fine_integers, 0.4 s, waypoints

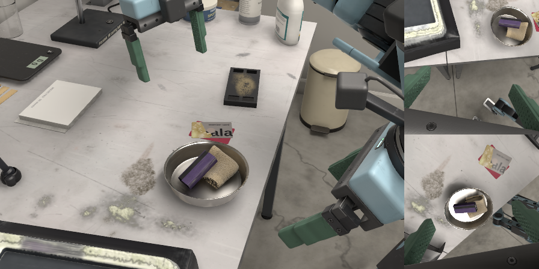R 408 -384 214, -14 10 -99, -97 -22 11, 108. L 390 -23 217, 26 -51 -82, -89 -45 0, 110. Camera 647 211 567, -35 -70 -63, -90 44 1
40794,-38436,21405,24402,-19530,-2701,10759,38956,-2325,21704,23296,-14300,7239,10985

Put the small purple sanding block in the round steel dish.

done
